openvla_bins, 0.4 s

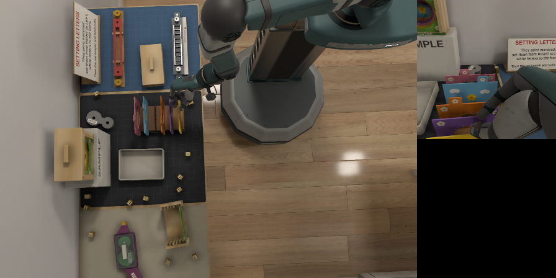R -102 -112 1276, -23 67 71, -92 -38 6, 1, tips 15 35 124, 16 58 126, 7 44 75. Base. Camera 1398, 1 -12 -99

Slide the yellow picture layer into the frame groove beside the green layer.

128 130 142 128 128 128 0 128 132 128 129 123 128 128 128 128 128 128 128
